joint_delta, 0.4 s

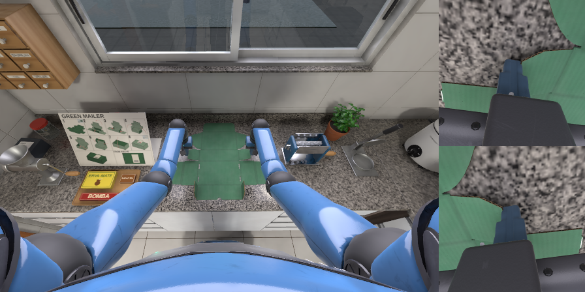R joints -2 33 52 1 -85 2, 620 -194 27, 0 2 -100, -1 -100 -2, 0. L joints -3 34 51 1 -84 3, 623 179 27, 0 -3 -100, -1 -100 3, 0. Torso joints 836. Base. Head -1 56. Camera 101 -1 850, 57 -1 -82, -1 -100 0

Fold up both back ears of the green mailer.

R530496537626462465501 L529494540624464467500 B500500500
